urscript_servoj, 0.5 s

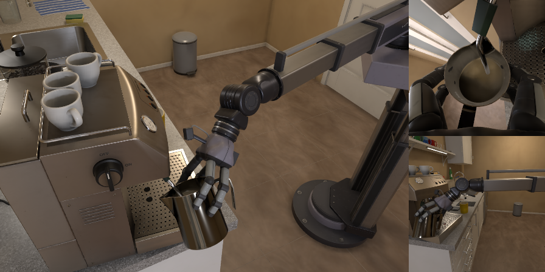R joints -60 192 236 22 -41 106, 544 979 161, 16 78 -61, 62 -56 -55, 88, tips 19 -51 147, 18 52 148, -18 54 147, -18 -53 147. Torso joints 891. Camera 397 1386 708, 23 -73 -65, -95 -32 2
servoj([-1.0484, 0.192, 0.236, 0.3830, -0.7141, 1.8445])
rq_move(78)
set_thumb([0.019, -0.051, 0.147])
set_index([0.018, 0.052, 0.148])
set_middle([-0.018, 0.054, 0.147])
set_ring([-0.018, -0.053, 0.147])
set_torso([0.891])

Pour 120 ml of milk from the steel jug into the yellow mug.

servoj([-1.1069, 0.200, 0.243, 0.0758, -0.7951, 2.3177])
rq_move(108)
set_thumb([0.019, -0.019, 0.142])
set_index([0.018, 0.005, 0.138])
set_middle([-0.018, 0.006, 0.138])
set_ring([-0.018, -0.007, 0.138])
set_torso([0.890])
